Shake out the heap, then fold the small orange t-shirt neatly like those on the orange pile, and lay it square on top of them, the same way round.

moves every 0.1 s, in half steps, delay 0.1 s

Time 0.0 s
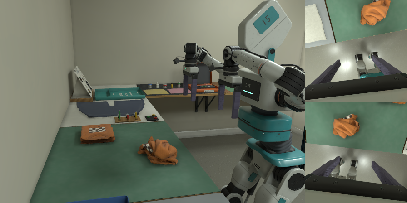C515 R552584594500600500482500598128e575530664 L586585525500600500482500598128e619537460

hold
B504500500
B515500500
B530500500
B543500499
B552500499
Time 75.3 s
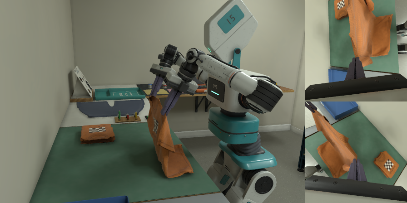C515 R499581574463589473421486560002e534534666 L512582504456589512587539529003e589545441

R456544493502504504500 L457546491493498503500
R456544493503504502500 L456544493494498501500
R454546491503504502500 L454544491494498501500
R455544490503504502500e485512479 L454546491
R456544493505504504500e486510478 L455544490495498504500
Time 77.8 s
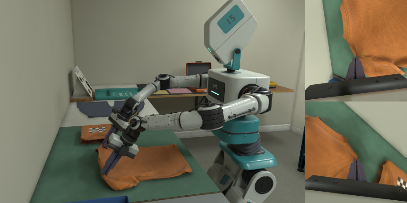C515 R436645562445582484439474575002e517569631 L449645492444582495579556525003e554570464

R474522496498502503500 L475524494
R488510496 L487510498
L496502499
L500498497499498502500
hold
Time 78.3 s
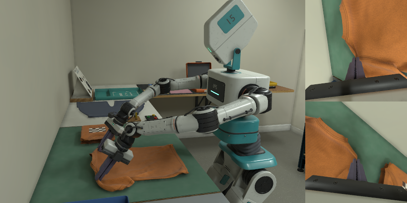C515 R431649561444581484440474576002e517574626 L444650491442581495578557525003e551575469

R499500502
L500500500
hold
R500500500500502500510 L500500500500500500506
R499500502502502501506
R499500502502500501512 L497498500502500501512
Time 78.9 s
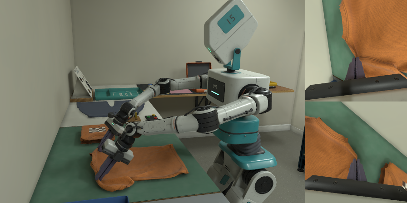C515 R431649561444581484441474576002e517574626 L444650491442581494578557525003e551575469

R497498500
R497498500500500500509 L497498500500500500519
L497496500
R500498500
hold
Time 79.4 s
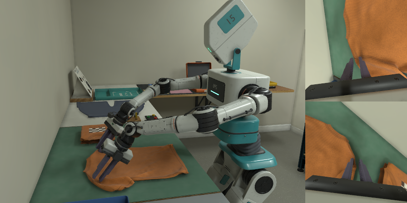C515 R431649562443581485441473576022e517574626 L443649491442581494578558525022e551575469

hold
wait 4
R484496498496504505503 L486496499498502506503
R472490494494506508504 L472490497499502512504
R478482494497504508500 L477482498499500509500
R487474498498502506500 L487474498499500504506
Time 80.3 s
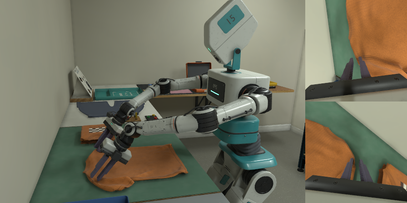C515 R427648561441579484444473578026e517574624 L440648491438578494575561524022e550575470

R493468500 L493468500500500503500
R494466501499500502504 L494468498500500503500
R494468498 L494468498
R496472499 L496470499499500502500
R498480499 L497482500
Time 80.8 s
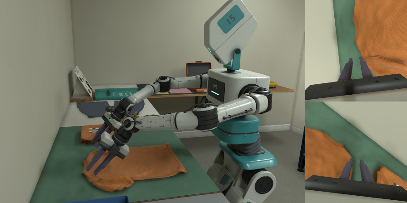C515 R425640560438577484445473579030e517571625 L438640490436577494573563524028e550572469

L500494500500500500503
hold
hold
hold
hold
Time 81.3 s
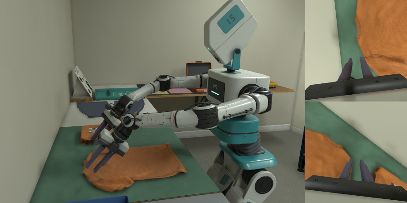C515 R425637560438577484445473579030e517569625 L438637491436576494573564524031e550571469

hold
R506488502 L507486500504496498500e501486496
R515472503500502497503 L516470502508490496500e504472491
R525452506497504493500 L525452503509486494503e508470486
R532440506497506490505 L532444506513484492500
R535438506498506489500 L535438506517482490500
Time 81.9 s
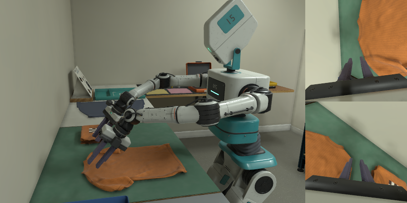C515 R428631561440578484446475580030e517565628 L441631491438578494573561532031e551567467

R535438506498506489500 L536438504517480490504
R534450500498506489500 L539450504514478491500
R532462496498506489500 L540464502511478491500
R530472492498506489500 L543474502510478490500e513474489
R529476491498508489500 L546482501510478490500
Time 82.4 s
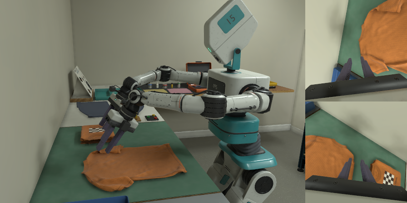C515 R438616562447584486448482584035e517556632 L451616492446584494569549554035e555559463

R530476490500506490500 L546482501510478490500
R528476488500506490503 L547482500510478490503
R528478488498506489500 L546482501510478490500
R530478490498506489500 L548482502510478490500
R529478491500508490500 L547482500510478490500
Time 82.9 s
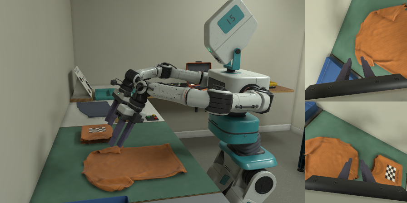C515 R446609559455588488452488587035e518551630 L465611493455589492559537572038e559554459

R529476491501508488500 L548482502510478490500
R530476490501506488500 L546482501510478490500e514482491
R530478490500506490500 L546482501510476490500
R529478491498506489500 L548482502510476490500
R530478490498506489500 L548482502510478490500
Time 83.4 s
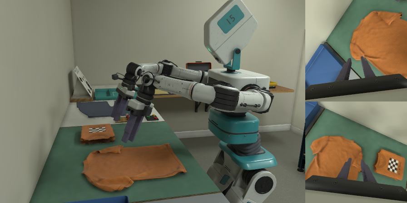C515 R454603556463593490457493590038e519547626 L478606493465593491544524587038e563550456

R531476488500506490500 L548484502510478490500
R528476488500506490500 L546482504510478490500
R527476490500508490500 L548480502509478491500
R529478491498506489503 L545482503509478491503
R523482492499504492500 L536486501509482491500
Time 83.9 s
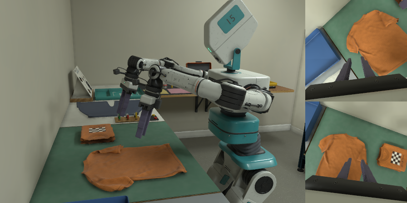C515 R462596553472596491462497593038e520544622 L491600494475597494525513596038e567548453

R516488495499504494500 L526490502506488495500
R510494497 L513496502502494497500
L504498501501498498503
hold
hold
